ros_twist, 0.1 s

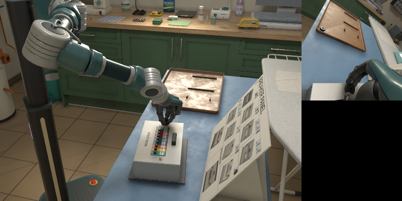R 281 -459 96, 1 0 -100, 92 40 1, 17, tips 14 32 123, 24 63 125, 6 65 125, -10 43 56, -22 42 51. Base. Camera -201 -1265 695, 41 78 -48, 88 -47 -1

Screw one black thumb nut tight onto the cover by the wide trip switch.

twist: {linear: {x: -0.005, y: 0.000, z: 0.003}, angular: {x: 0.00, y: 0.00, z: 0.00}}
gripper: {position: 0.002}
thumb: {thumb_x: -0.024, thumb_y: -0.105, thumb_z: 0.045}
index: {index_x: 0.011, index_y: 0.060, index_z: 0.021}
middle: {middle_x: 0.002, middle_y: 0.062, middle_z: 0.028}
ring: {ring_x: 0.000, ring_y: 0.000, ring_z: 0.000}
little: {little_x: 0.000, little_y: 0.000, little_z: 0.000}
cmd_vel: {linear: {x: 0.000, y: 0.000}, angular: {z: 0.00}}
